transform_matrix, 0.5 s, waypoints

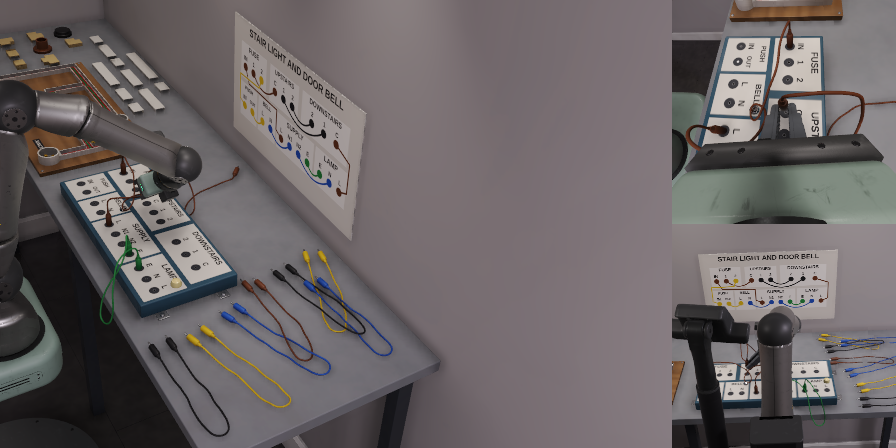R 422 101 79, -9 70 -71, 99 12 0, 12. Base. Camera -154 -1389 1168, 49 64 -59, 83 -55 9
matrix: -0.089 0.992 -0.087 0.422 0.701 0.124 0.702 0.101 0.707 0.001 -0.707 0.079; gripper: 0.012
base: 0.000 0.000 0.000

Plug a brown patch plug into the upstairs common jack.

matrix: -0.097 0.992 -0.079 0.423 0.753 0.125 0.646 0.103 0.651 0.003 -0.759 0.061; gripper: 0.000
